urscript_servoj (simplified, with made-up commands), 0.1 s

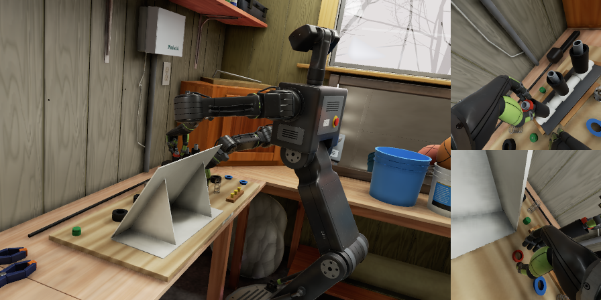R joints 50 -9 -90 81 22 -65 51, 355 232 57, 0 0 -100, 70 72 0, 38, tips 15 20 124, 21 73 125, 4 74 126, -12 74 122, -28 76 110. L joints 79 62 -93 119 44 -64 69, 480 243 184, 0 1 -100, -100 0 0, 24, tips 15 -26 124, 23 -63 125, 6 -67 125, -10 -41 62, -21 -40 56. Torso joints 456. Base. Camera -572 1315 584, 58 -78 -24, -78 -62 12
right: servoj([0.8727, -0.1643, -1.5710, 1.4139, 0.3838, -1.1336, 0.8852])
right: rq_move(154)
right: set_thumb([0.015, 0.020, 0.124])
right: set_index([0.021, 0.073, 0.125])
right: set_middle([0.004, 0.074, 0.126])
right: set_ring([-0.012, 0.074, 0.122])
right: set_little([-0.028, 0.076, 0.110])
left: servoj([1.3745, 1.0811, -1.6315, 2.0782, 0.7604, -1.1177, 1.2023])
left: rq_move(191)
left: set_thumb([0.015, -0.026, 0.124])
left: set_index([0.023, -0.063, 0.125])
left: set_middle([0.006, -0.067, 0.125])
left: set_ring([-0.010, -0.041, 0.062])
left: set_little([-0.021, -0.040, 0.056])
set_torso([0.456])
set_base([0.000, 0.000, 0.0000])

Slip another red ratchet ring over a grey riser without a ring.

right: set_thumb([0.015, 0.021, 0.124])
right: set_index([0.021, 0.074, 0.125])
right: set_little([-0.028, 0.077, 0.110])
left: servoj([1.3612, 1.0785, -1.6351, 2.0762, 0.7433, -1.1113, 1.2114])
left: rq_move(194)
left: set_ring([-0.010, -0.040, 0.063])
set_base([0.000, 0.000, -0.0001])
